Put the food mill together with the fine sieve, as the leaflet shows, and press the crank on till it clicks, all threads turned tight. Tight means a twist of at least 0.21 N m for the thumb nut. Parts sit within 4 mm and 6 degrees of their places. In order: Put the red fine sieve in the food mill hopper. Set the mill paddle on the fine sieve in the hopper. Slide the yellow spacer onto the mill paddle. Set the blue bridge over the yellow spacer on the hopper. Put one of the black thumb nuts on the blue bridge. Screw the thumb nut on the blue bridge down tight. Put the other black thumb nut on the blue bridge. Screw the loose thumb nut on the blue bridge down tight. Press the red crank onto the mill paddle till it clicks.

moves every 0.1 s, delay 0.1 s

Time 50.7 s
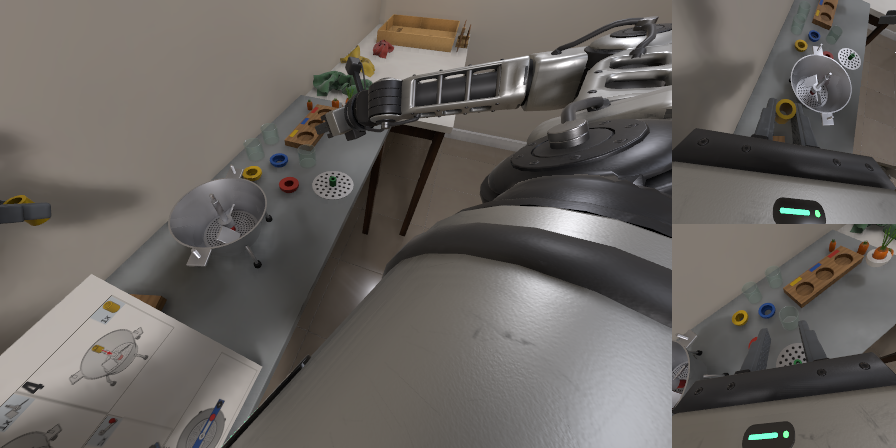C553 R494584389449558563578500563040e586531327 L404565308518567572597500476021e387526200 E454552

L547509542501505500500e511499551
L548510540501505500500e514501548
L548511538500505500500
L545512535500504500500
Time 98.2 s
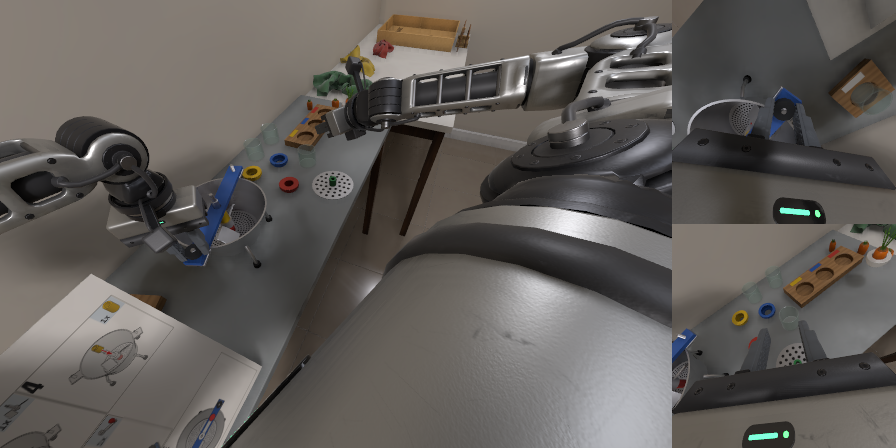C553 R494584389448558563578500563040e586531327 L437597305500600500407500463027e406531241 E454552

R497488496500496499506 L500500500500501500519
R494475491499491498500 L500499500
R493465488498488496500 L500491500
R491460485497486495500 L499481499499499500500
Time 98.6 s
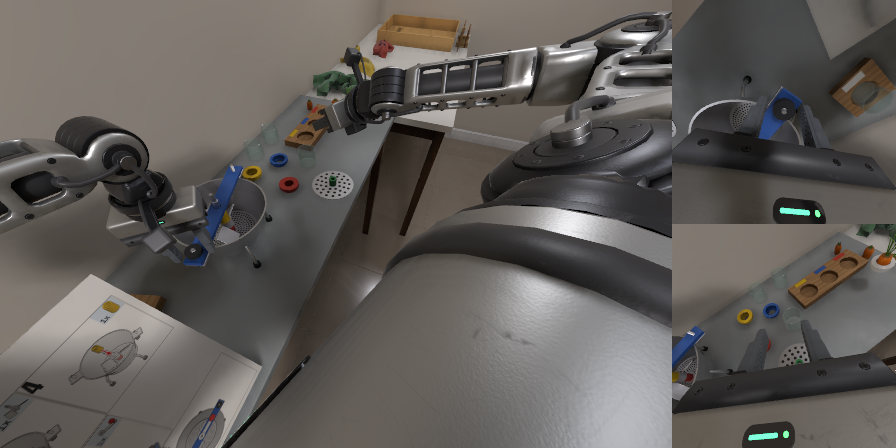C553 R493579387445559560573499568046e587530326 L437597305500600500407500464046e406531241 E454552

R488452481496483494500 L493473493498489498500
R486447478496480493500 L487470487496478495500
R485445476496478493500 L481476483494470493500
R485446474496476492500 L479483481492465492500
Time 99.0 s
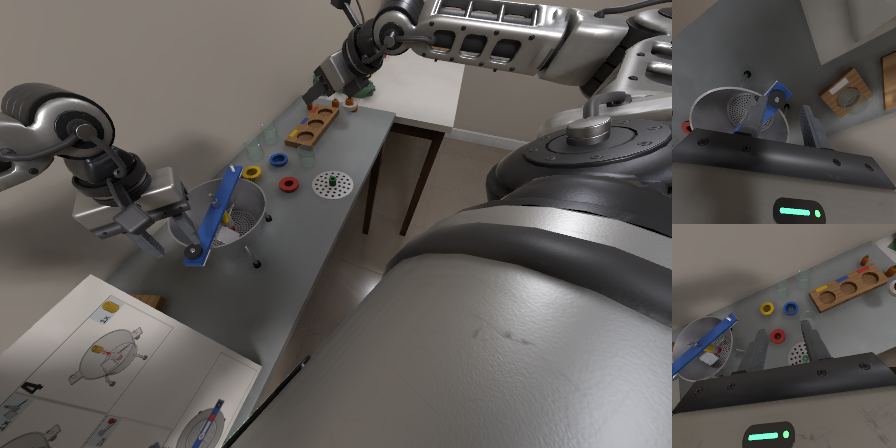C553 R487555378438568539551497586046e586529328 L433585301505600497417503444046e401526236 E454552

R485447472496474491500 L478486480492463492500
R485449471497473491500 L478486480494463491500
R484456469498471489500e446497528 L479487481495464490500e483495468
R483464466499469488500 L479487482496464490500e484495466
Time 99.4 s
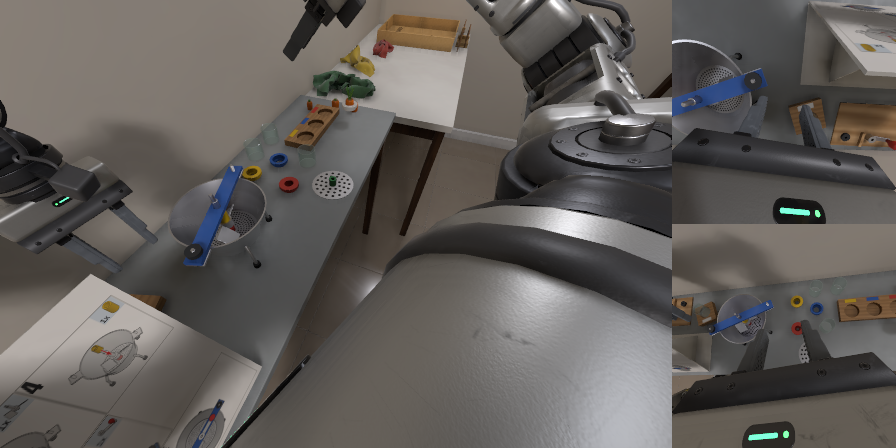C553 R481532366437577511514497599046e567531339 L424579293522597494459504409046e394524224 E454552

R483476465500467487500 L479486483498463490500
R484488465502466487500e456481510 L478486484499463489500
R484496466504466487500e468476504 L477486485501464489500
R485501468506467488500e473474501 L477486485502464490500
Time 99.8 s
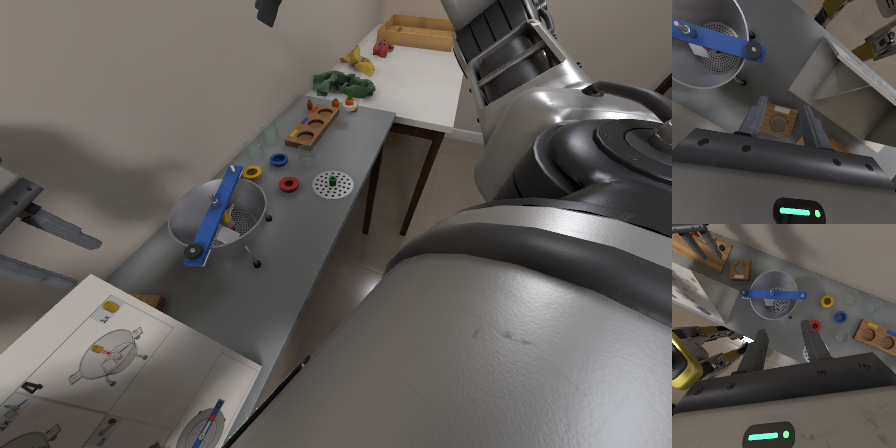C553 R475524352452587487469498595046e550526344 L415574286536593506508503400046e389524211 E454552

R485506469507467490500e475476499 L476485485503463490500
R484510469508466491500e478476497 L475485486505463491500
R484514470510466492500e478478496 L475486486507463492500
R484518471511466493500e479480495 L474485486508463493500
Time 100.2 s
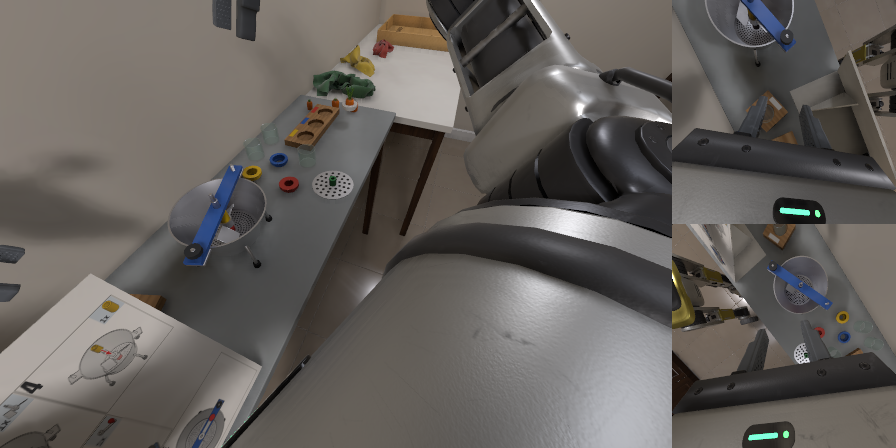C553 R468526339477595478426498567046e539515343 L405567280539586532560503420046e386525190 E454552

R484522471511466495500e481481494 L472485485508464494500
R483523472512467496500e481481493 L471486485509464495500
R484523474512469497500e478488494 L471486485510463496500
R485522477510471497500e476496495 L470485484510463498500
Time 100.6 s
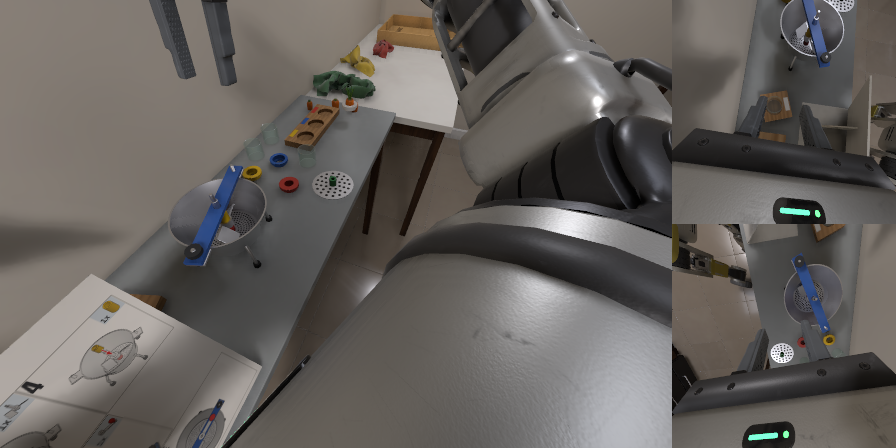C553 R460536324496599490401498516046e528505340 L391560272516576563596504471046e391525164 E454552

R488518484507478498500 L469485483510463499500
R493511490505487499500 L469485482511463500500
R497505495502494500500 L470485482511465500500
L472486483509468501500
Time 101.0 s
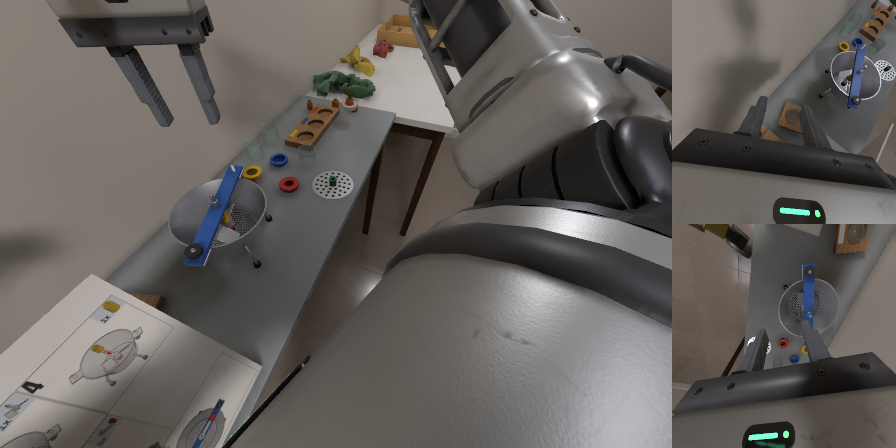C553 R456542318500600500401500488046e522505339 L379554266483566573598503519046e396526154 E454552

L479490487507475501500
L487494492505484501500
L493497495502492500500
hold
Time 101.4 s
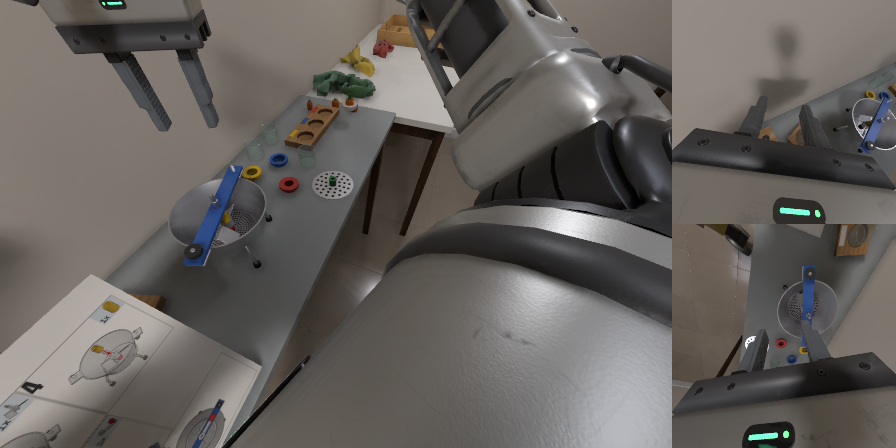C553 R455542318500600500401500487046e522506339 L370549260455557569584500555046e398527150 E454552

hold
hold
B498500495
B492500483
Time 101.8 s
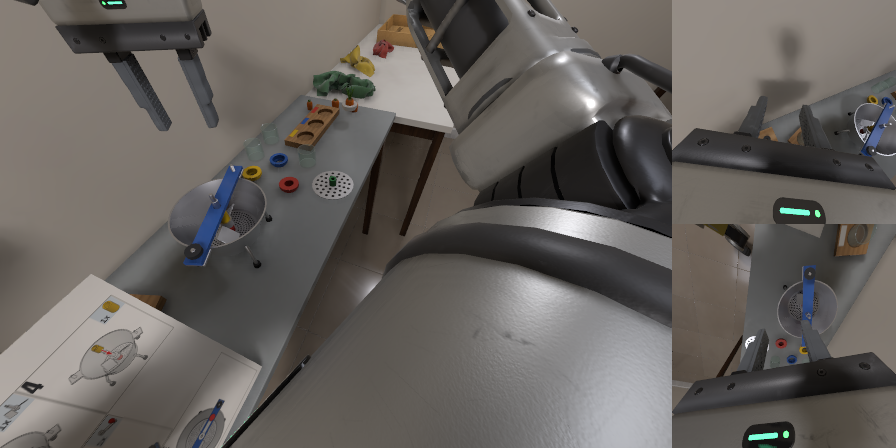C553 R455542318500600500401500487046e522506339 L370549259454557568583500556046e398527150 E454552

B484500466
L502499501 B478501450
R503499500 B473502440
B471502436
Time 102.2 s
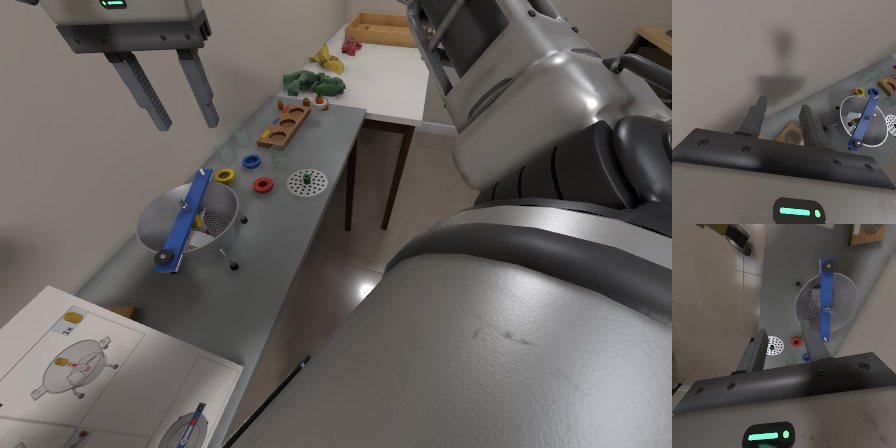C553 R456542318500600500401500487046e518506341 L370549260455557568583500556046e398527149 E454552

B473501439
B477501448
B483501461
R498501500 B491501479
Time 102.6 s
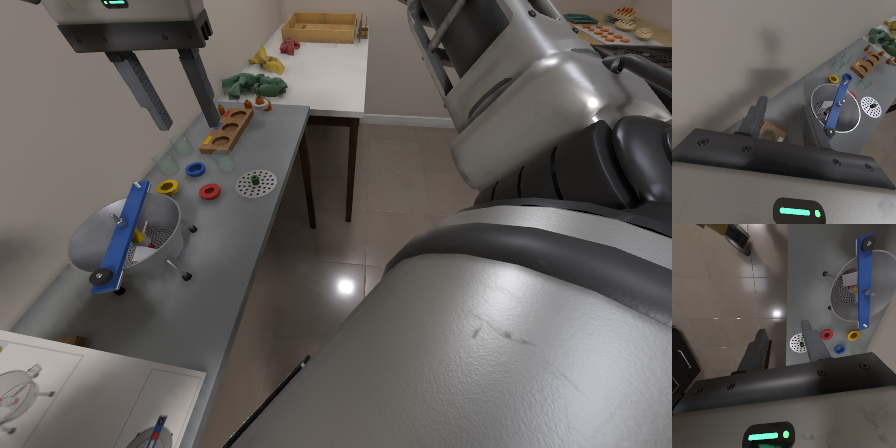C553 R456542318500600500401500487046e522506339 L370549260454557568583500556046e397527150 E454552

B495500494
R497501500 L498501499 B489500501
B476500501
B462500500
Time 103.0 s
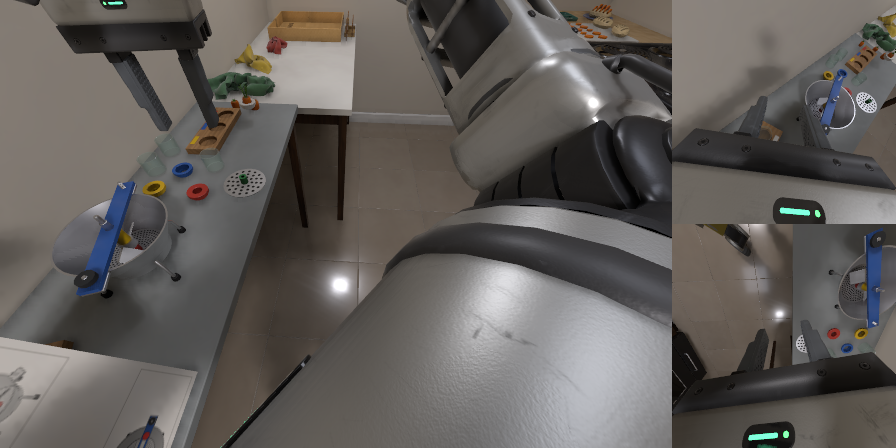C553 R456543318500600499401500487046e522506339 L370550259455558568583500556046e398527151 E454552

B452500500
B444500500
B439500500
B437500500
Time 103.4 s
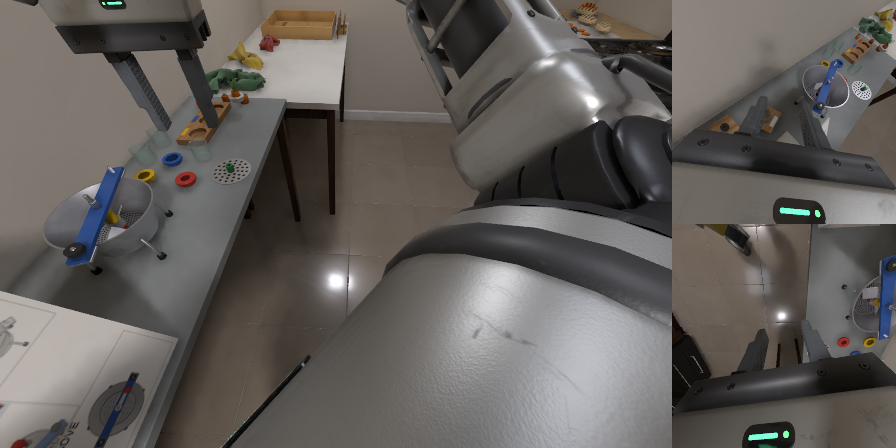C553 R455543318500600499401500487046e520506341 L370549259455557568583500556046e396527152 E454552

B438500500
B442500500
B449500500
B458500500
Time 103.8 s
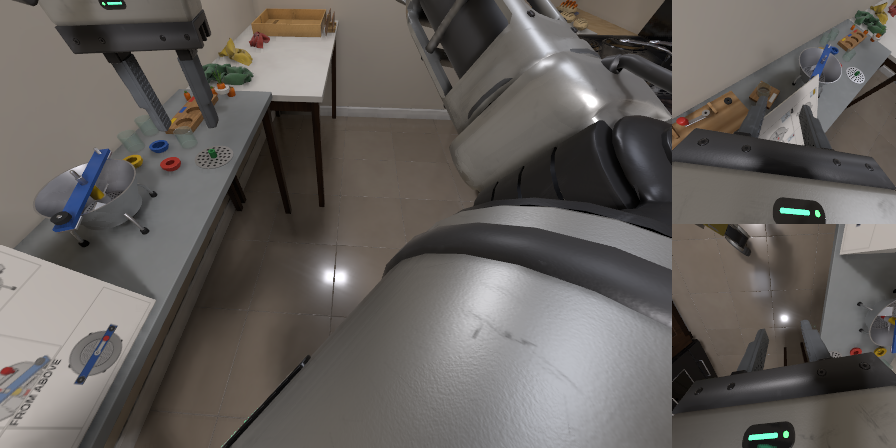C553 R455542318500600500401500487046e521506340 L370549259454557568583500556046e398527150 E454552

B469500500
B482500500
B495500502
B505500508
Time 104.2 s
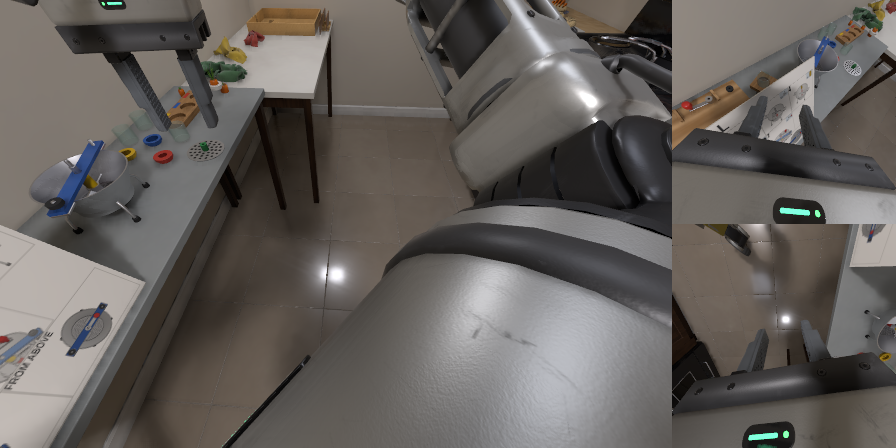C553 R455542318500600500401500487046e521506340 L370549259454557568583500556046e398527150 E454552

B512500517
B518500528
B524501539
B530501548
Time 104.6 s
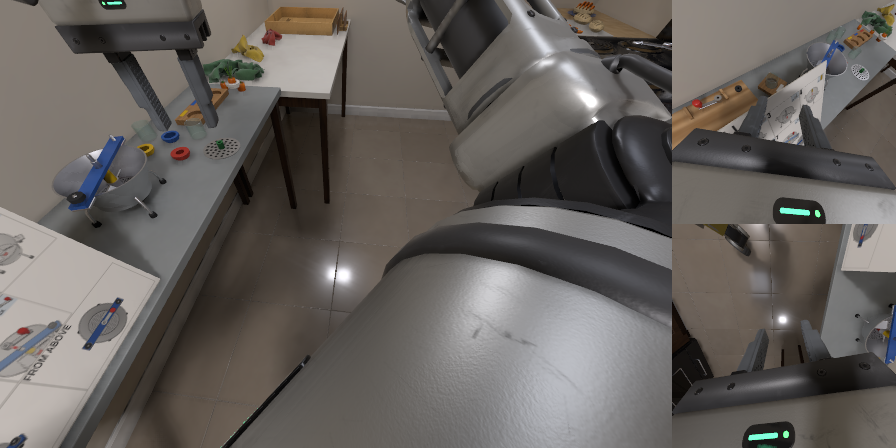C553 R455542318500600500401500487046e521506339 L370549259454557568583500556046e398527150 E454552

R498500500 L499501499 B535502556
B539502564
R499500499 L499500499 B543503570
B546503574
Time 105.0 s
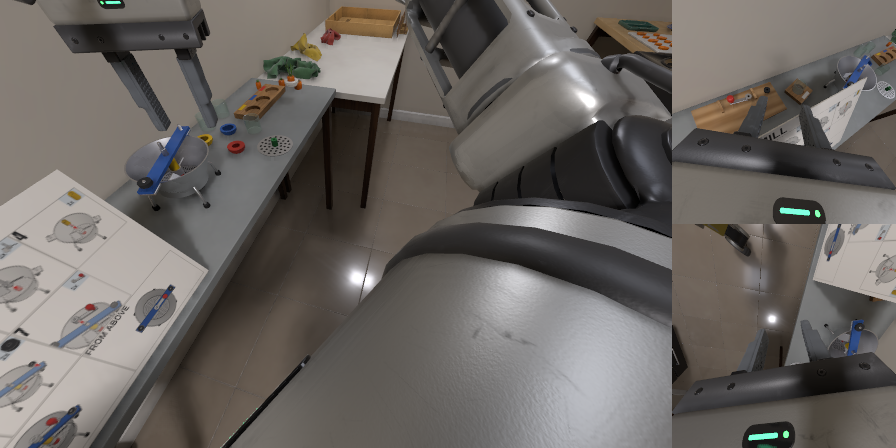C553 R455542318500600500401500487046e521506339 L370549259454557568583500556046e398527150 E454552

B547504577
L500500500500499500500 B548504579
L500500499 B548504578
B547503576
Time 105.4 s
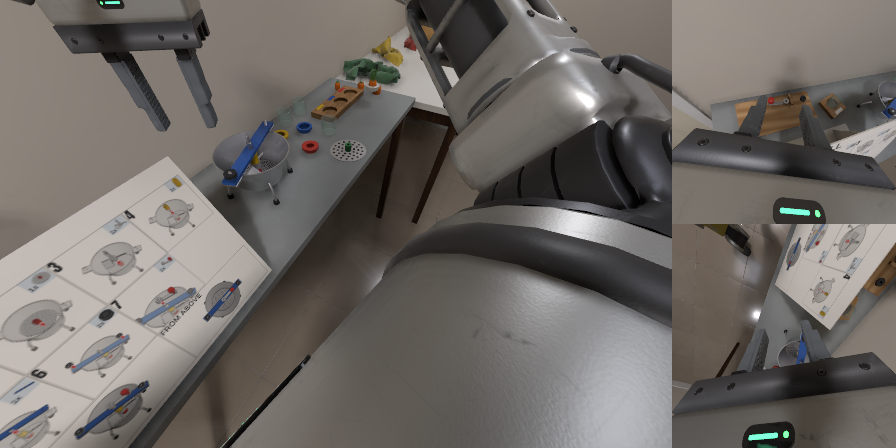C553 R455542318500600500401500487046e527506337 L370549259454557568583500556046e398527151 E454552

B545503573
B542503568
B539502562
B534501555
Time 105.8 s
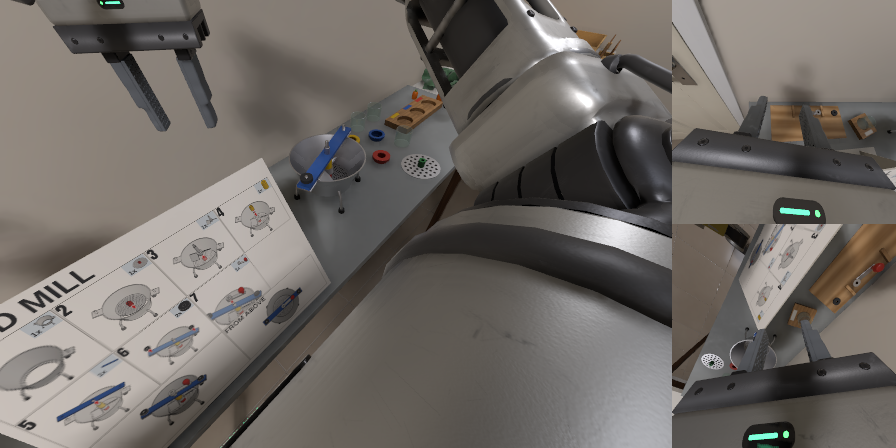C553 R455542318500600500401500487046e526506337 L370549259454557568583500556046e398527151 E454552

B528501546
L501499500 B522501536
L501499500 B516501526
R501500500 L501500501 B510500516
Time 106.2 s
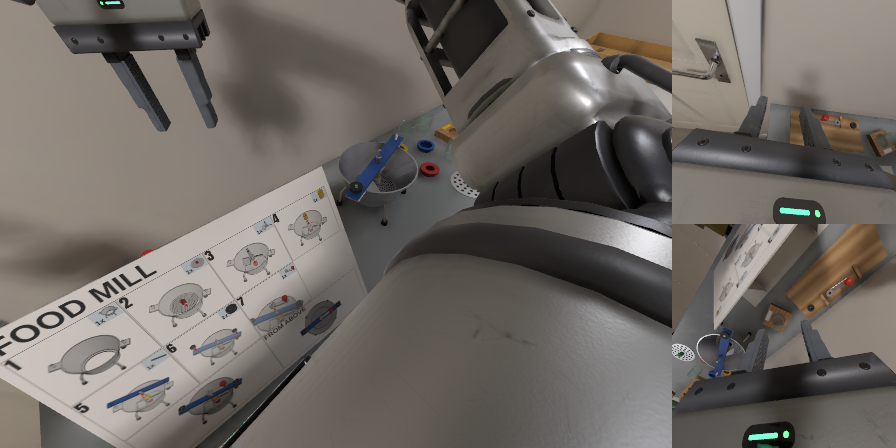C553 R455542318500600500401500487046e524506338 L370549259454557568583500556046e398527150 E454552

R502500501 L501500501500501500500
hold
hold
hold
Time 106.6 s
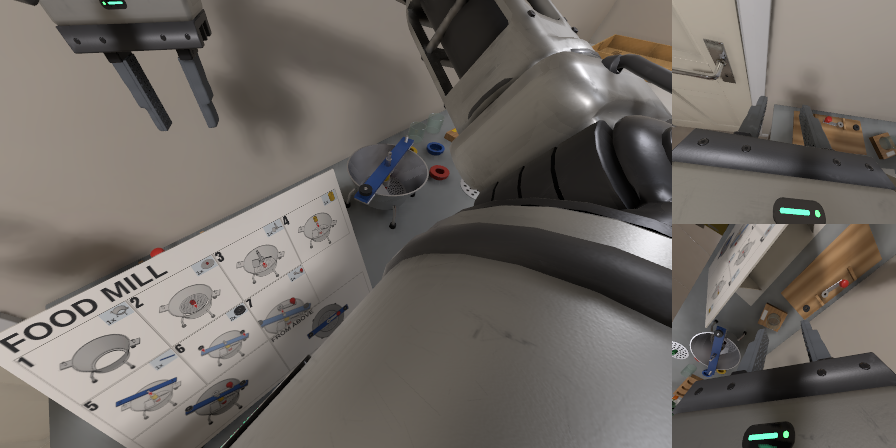C553 R455542318500600500401500487046e522506339 L370549259455557568583500556046e398527150 E454552

hold
hold
hold
hold
Re503490497
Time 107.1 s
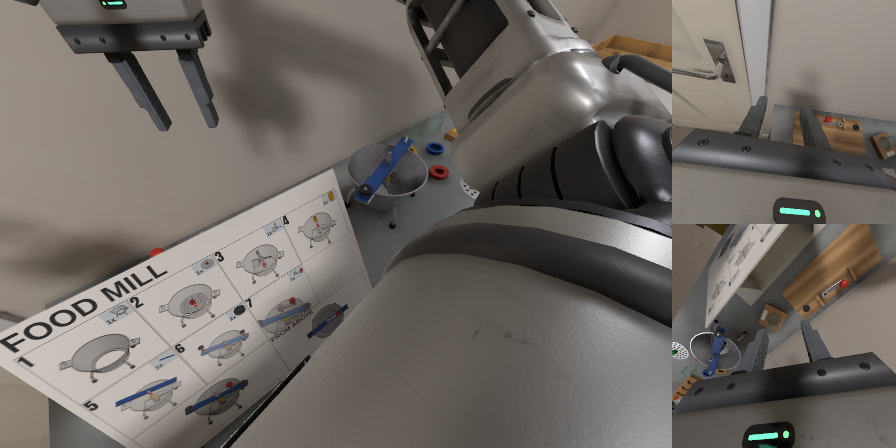C553 R455543318500600500401500487046e522506339 L370549259455557568583500556046e398527150 E454552

Re506481494
Re507478492
Re506480492
Re505481491
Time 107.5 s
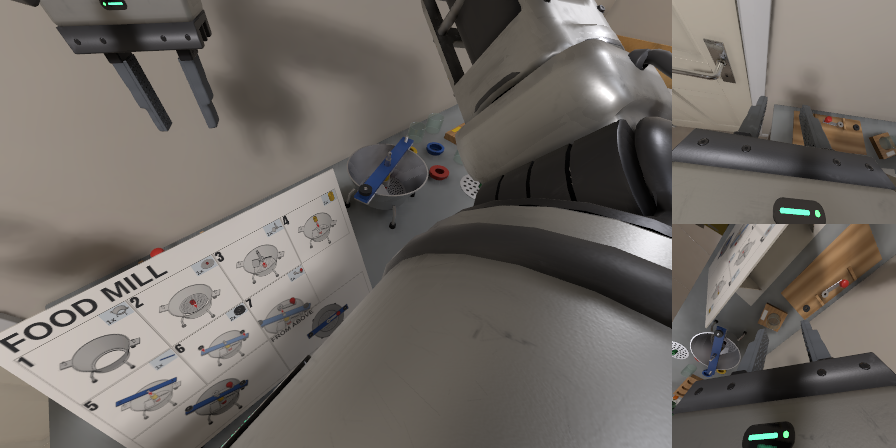C553 R455543318500600500401500487046e524499337 L370549259455557568583500556046e398527150 E454552

hold
hold
hold
R497509503500499500500
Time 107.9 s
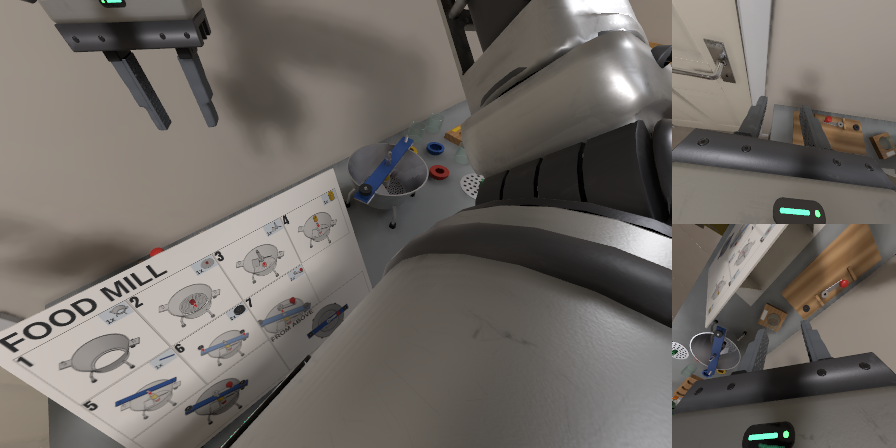C553 R455542318500600500401500487046e525494335 L370549259455557568583500556046e398527150 E454552

R494520506
R491533510500498500500e493511505
R487542513500497500500e490515505
R485549516500496500500e486521506
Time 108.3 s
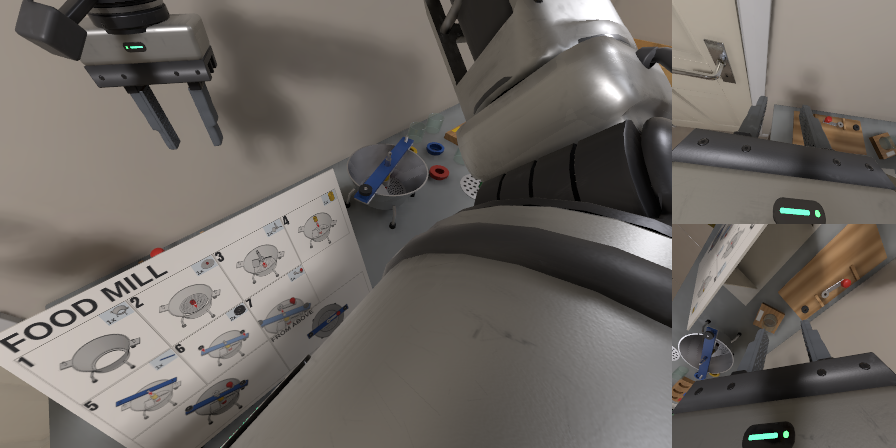C553 R452553321500600500401500484046e523498336 L370549259455557568583500556046e398527150 E454552

R484553517500496500500
R483555517500496501500
R483555517501497501500
R483555518501497500500
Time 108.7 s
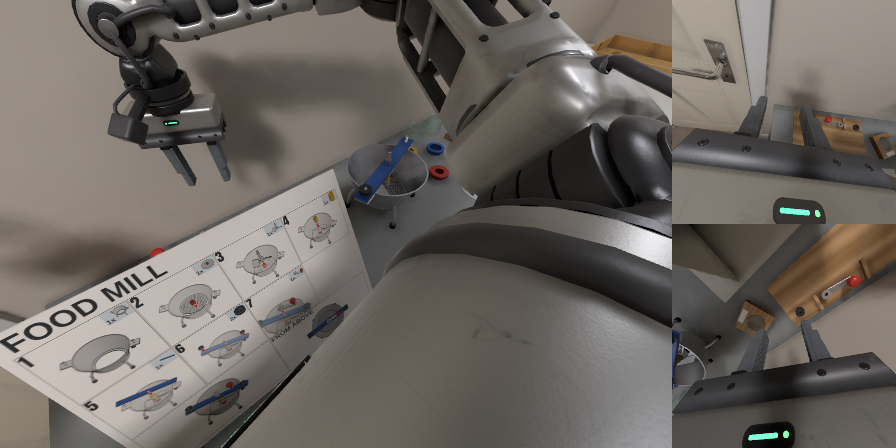C553 R444579329500600500402500478046e514512339 L370549259455557568583500556046e398527150 E454552

R484555517500496500500
R484555517500496501500e480530497
R484553517501496501500e479529494
R486547514501497501500e481528493
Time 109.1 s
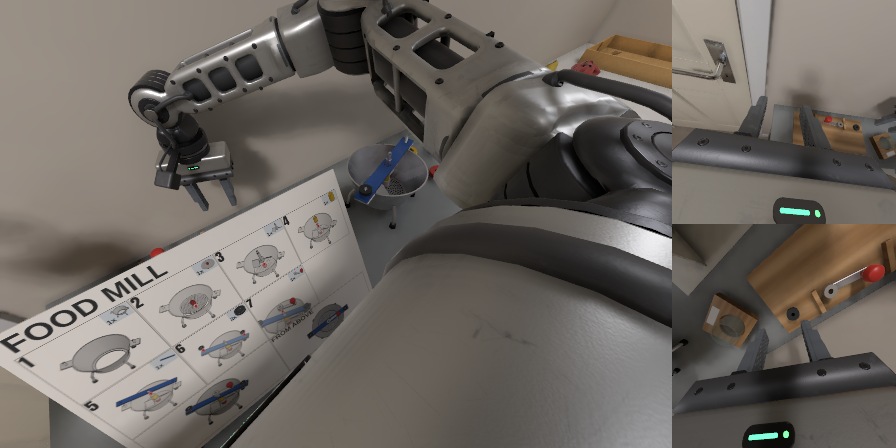C553 R438601336500600500404500473046e508522338 L370549259454557568583500556046e398527150 E454552

R490540510500498500500
R495528505
R498517502
R499508500
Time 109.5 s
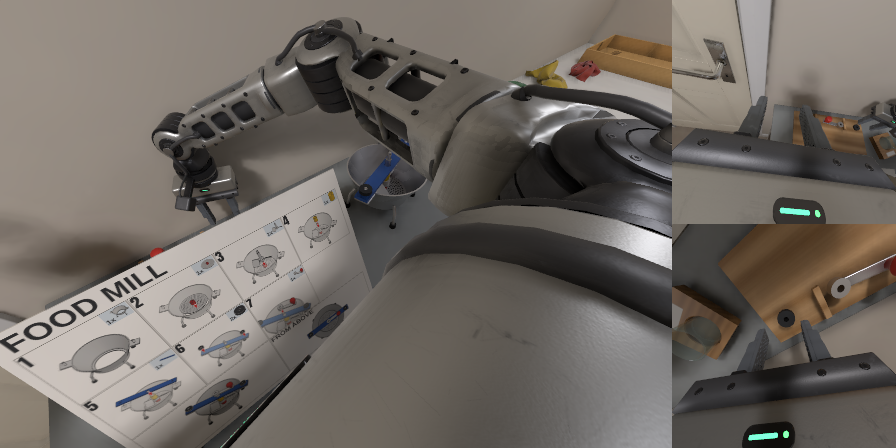C553 R435617339501600500404501471046e501534335 L370549259455557568583500556046e398527150 E454552

hold
hold
hold
hold
R500506500
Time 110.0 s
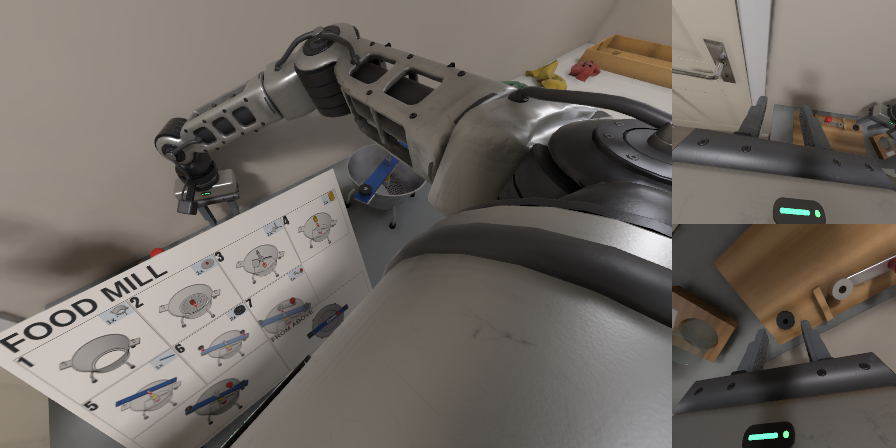C553 R434617339500600500404500471046e500534335 L370549259455557568583500556046e398527150 E454552

R499512499500500501500
R498517499
R498518499
R500517499
